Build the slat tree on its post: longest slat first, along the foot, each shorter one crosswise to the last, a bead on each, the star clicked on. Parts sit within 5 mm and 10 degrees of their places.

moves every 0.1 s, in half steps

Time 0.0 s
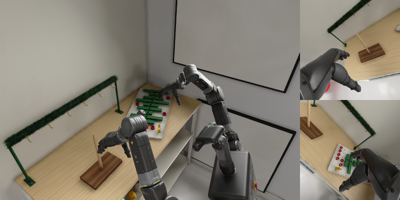C535 R525679497500600500408500538096t515488623i521606624m504606625r487607622l472604602e598684517 L462674402500600500592500462096t515512623i521394624m504394625r487393622l472396602e510679340

R502498498 L502498498
R504492498 L504492498
R506478497e492492499 L508476497500500502500e493496511
R511460495502500502500e490478499 L511458495e493486515
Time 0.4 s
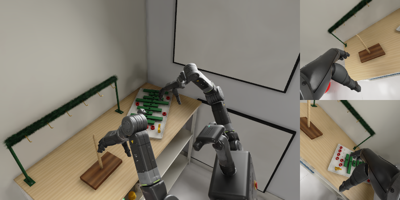C535 R526676497500600500408500538096t515488623i521606624m504606625r487607622l472604602e597683517 L462672401499600500592500462096t515512623i521394624m504394625r487393622l472396602e510679341

R511444493e494462497 L511444493502500502500e497472516
R509438495502500502500e495454491 L509440495e502462520
R502434496e495448487 L504436498e508456527
R500440500e499448488 L500440500e512452525
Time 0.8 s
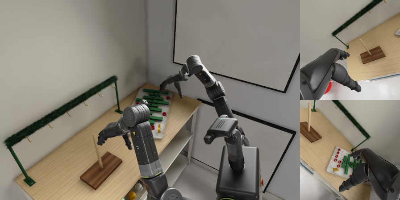C535 R527664497499600501408498538096t515488623i521606624m504606625r487607622l472604602e596674515 L464659401499600501592501462096t515512623i521394624m504394625r487393622l472396602e510671345

R500450500e503450490 L500448500e512454517
R500454500e505454492 L500454498e511458511
R500454498e507454493 L500454498e511458511
R500450498e505452490 L500452498e513458515
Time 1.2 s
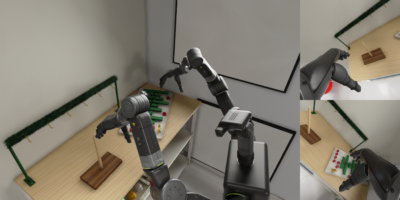C535 R527656497499600501408499538096t515488623i521606624m504606625r487607622l472604602e597664514 L463651401499600501592501462096t515512623i521394624m504394625r487393622l472396602e513662348

R500454498e505454490 L498454500e513458515
R498454500e503454490 L498456500e513458515
R498458500e503456492 L498460500e511460513
R496458500500500500500e501456490 L498460500e512460517
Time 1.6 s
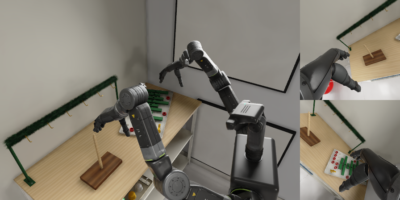C535 R527648497499600501408499538096t515488623i521606624m504606625r487607622l472604602e598655512 L463643401499600501592501462096t515512623i521394624m504394625r487393622l472396602e515654350

R498464498e501462492 L498464500e510466519
R496470500498500498500e499468494 L496470500500500500500e508472519
R496480502e500474500 L496482500498500498500e501482512
Re498488502 L498494502e497494510
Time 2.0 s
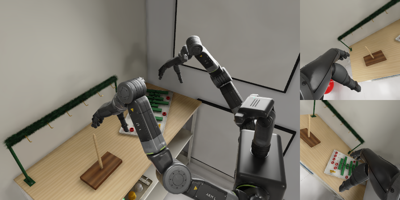C535 R526642497500600500408500538096t515488623i521606624m504606625r487607622l472604602e599649511 L462637401500600500592500462096t515512623i521394624m504394625r487393622l472396602e517648353

R500498500 Le497504506
hold
hold
hold
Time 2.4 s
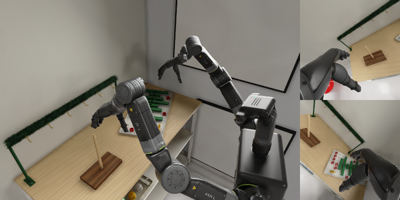C535 R525643498500600500408500538096t515488623i521606624m504606625r487607622l472604602e598649511 L461638402500600500592500462096t515512623i521394624m504394625r487393622l472396602e516649354

hold
B503500501
B511501505
B523503509
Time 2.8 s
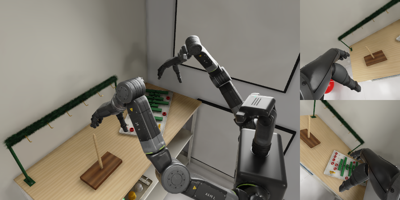C535 R523642497500600500407500537096t515488623i521606624m504606625r487607622l472604602e596649512 L460637401500600500593500463096t515512623i521394624m504394625r487393622l472396602e515649354

L492502499 B533504514
B542505517
B549505521
B555506522
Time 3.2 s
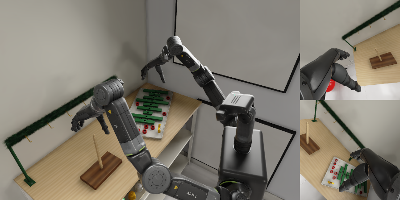C535 R502642497500600500406500533096t515488623i521606624m504606625r487607622l472604602e574649515 L444638398500600500594500467096t515512623i521394624m504394625r487393622l472396602e501649354

B557507524
B558507524
B557507524
B553506522
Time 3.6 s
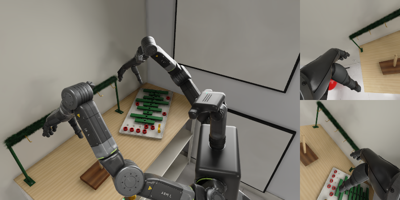C535 R468642495500600500403500526096t515488623i521606624m504606625r487607622l472604602e543649518 L417638392500600500597500474096t515512623i521394624m504394625r487393622l472396602e480649352

B547506519
B540505516
B531503513
B521502509
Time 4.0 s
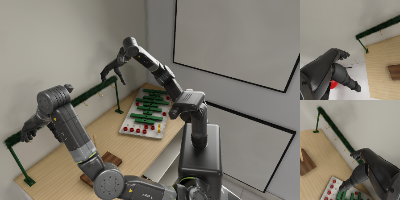C535 R448642492500600500402500521096t515488623i521606624m504606625r487607622l472604602e520649519 L402638387501600500598499478096t515512623i521394624m504394625r487393622l472396602e466649349

B510501504
hold
hold
hold
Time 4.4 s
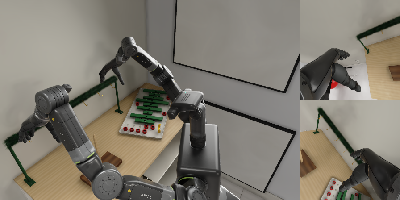C535 R448642492500600500402500521096t515488623i521606624m504606625r487607622l472604602e517649519 L402637386500600500598500479096t515512623i521394624m504394625r487393622l472396602e463649349

hold
hold
hold
hold
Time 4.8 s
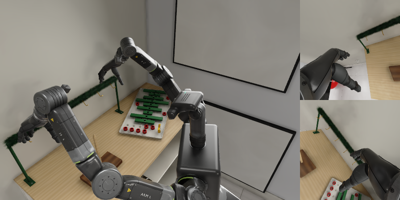C535 R446642492500600500402500521096t515488623i521606624m504606625r487607622l472604602e516649518 L401638386500600500598499479096t515512623i521394624m504394625r487393622l472396602e463649349

hold
hold
hold
hold
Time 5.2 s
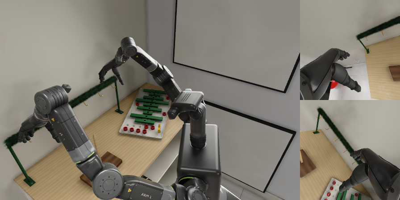C535 R447642492500600500402500521096t515488623i521606624m504606625r487607622l472604602e517649519 L401637386500600500598500479096t515512623i521394624m504394625r487393622l472396602e464649349

hold
R501500494496500502500
R499500490492502503500
R498502484486502505500
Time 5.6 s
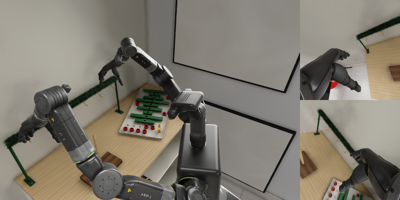C535 R446642491499600496402500522096t515488623i521606624m504606625r487607622l472604602e516649519 L401638386500600500598500479096t515512623i521394624m504394625r487393622l472396602e463649349

R496502480479502506500e507504509
R492504473471504505500e513510513
R493504469465506507500e511512515
R493504463457506506500e508516517
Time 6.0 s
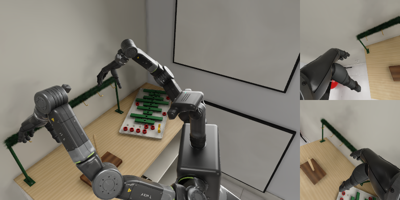C535 R444644485494597477403500524096t515488623i521606624m504606625r487607622l472604602e518651521 L401637386500600500598500479096t515512623i521394624m504394625r487393622l472396602e464649349

R496500457451508505500e512518519
R498498454443508503500e514522521
R503492450436510500500e516526524
R507486448428512495500e520528526
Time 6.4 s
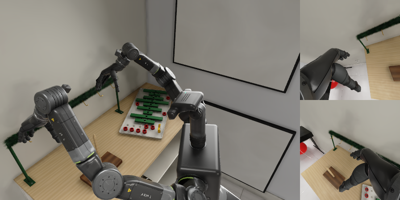C535 R444643475491581442405510528096t515488623i521606624m504606625r487607622l472604602e521655525 L401638386500600500598500479096t515512623i521394624m504394625r487393622l472396602e464649349

R511478449423514491500e522528526
R515472451415514486500e524528526
R518464457408514479500e526530527
R519456466402514471500e528534527
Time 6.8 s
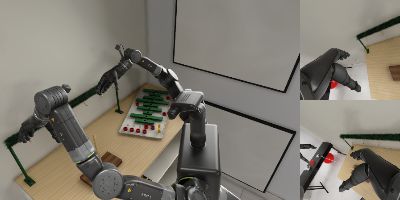C535 R446636465490538408410536524096t515488623i521606624m504606625r487607622l472604602e526661530 L401638386500600500598500479096t515512623i521394624m504394625r487393622l472396602e463649349

R522448478397514462500e532534527
R521444490392514454500e538536528
R520444506389512445500e538536526
R516444522383508439500e540536524
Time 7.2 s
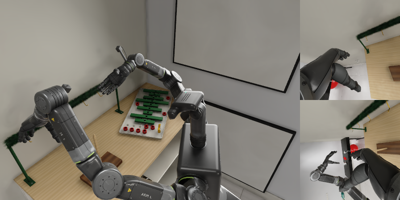C535 R449623464482471406429570492096t515488623i521606624m504606625r487607622l472604602e532667535 L401638386500600500598500479096t515512623i521394624m504394625r487393622l472396602e463649349

R512448539382506433500
R507458555378502428500
R500470568377498424500
R495486580375496420500
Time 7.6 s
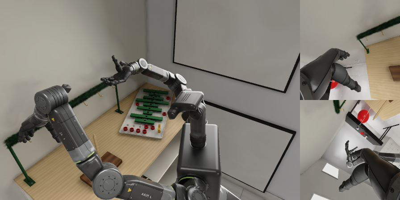C535 R449614475458428445459569440096t515488623i521606624m504606625r487607622l472604602e541674540 L401637387500600500598500479096t515512623i521394624m504394625r487393622l472396602e464649349

R490502589375492420500
R489520599371492422500
R488536627360496425500
R496544674356508434500
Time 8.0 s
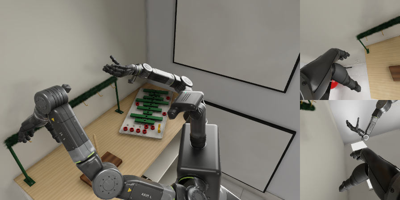C535 R445619502417445513485498401096t515488623i521606624m504606625r487607622l472604602e551680542 L401637386500600500598500479096t515512623i521394624m504394625r487393622l472396602e464649349

R513554726358526449500
R539566751365538459500
R565590747371544466500
R588610721374544470500
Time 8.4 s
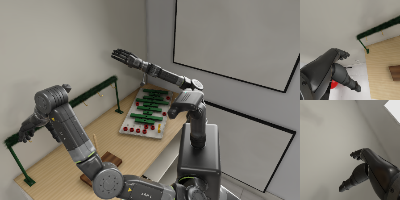C535 R453637551419505559456430444096t515488623i521606624m504606625r487607622l472604602e569686542 L401637387500600500598500479096t515512623i521394624m504394625r487393622l472396602e464649349

R603626688380544473500
R616636656386542475500
R625638620391542480500
R630632587397540482500
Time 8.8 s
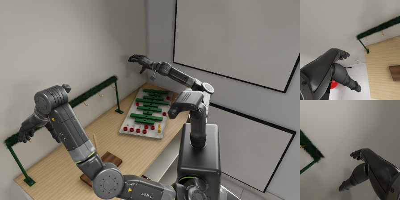C535 R476666580440561552439423520096t515488623i521606624m504606625r487607622l472604602e586690538 L401637387500600500598500479096t515512623i521394624m504394625r487393622l472396602e463649349

R631624560405538485500e569518470
R631612540415534486500
R630596524423530487500
R627582512431528487500
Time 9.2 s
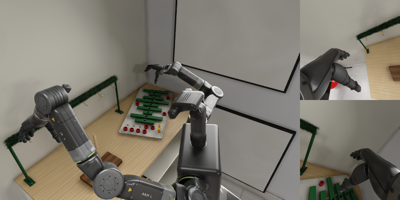C535 R502688586455587520443455569096t515488623i521606624m504606625r487607622l472604602e600693532 L401637387500600500598500479096t515512623i521394624m504394625r487393622l472396602e463649349

R618566501439524488500
R603554492449520491500
R590542484455516492500
R576532481460514494500e528510477
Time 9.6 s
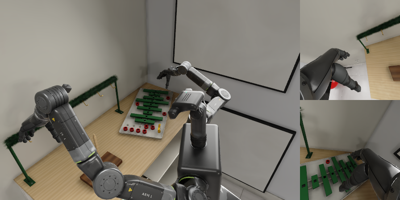C535 R522699584461592495452485587096t515488623i521606624m504606625r487607622l472604602e609694525 L402637386500600500598500479096t515512623i521394624m504394625r487393622l472396602e463649349

R560522480468510495500e522506482
R546516482476506498500
R533510487484504499500
R521506490490502499500
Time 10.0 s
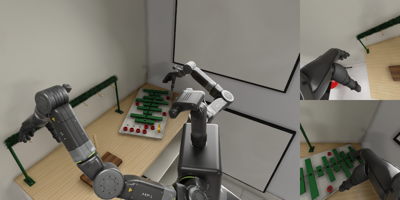C535 R530702580462591483456498590096t515488623i521606624m504606625r487607622l472604602e613695522 L402637386500600500598500479096t515512623i521394624m504394625r487393622l472396602e463648349

hold
hold
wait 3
R498496498
R498494496
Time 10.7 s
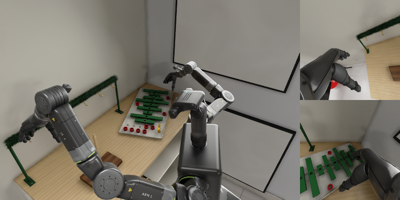C535 R531703580462591482456500590096t515488623i521606624m504606625r487607622l472604602e614695521 L402637386500600500598500479096t515512623i521394624m504394625r487393622l472396602e463649349

hold
hold
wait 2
Ri499500500m500495500r500499500
Ri497500500m500471496r500482501l500494503
